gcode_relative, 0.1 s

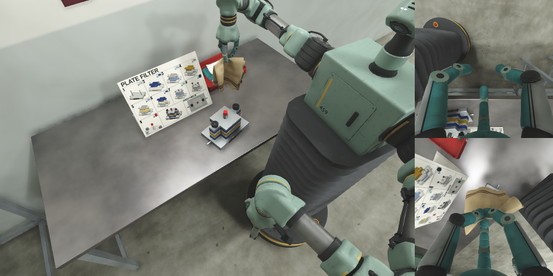R 260 -461 348, 0 0 -100, -31 95 0, 0, tips 0 -7 147, 5 1 146, -9 7 147. L 452 149 180, 0 0 -100, 78 63 0, 50, tips 0 33 147, 29 -17 147, -29 -16 147. Base. Camera 640 258 913, -19 -54 -82, -91 40 -5

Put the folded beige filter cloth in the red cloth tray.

T1 G91 G1 X-3.4 Y-4.7 Z1.8 A-0.2 B-0.2 C-1.0 S46.9
T2 G91 G1 X0.0 Y0.0 Z0.0 A0.0 B0.0 C0.0 S49.9
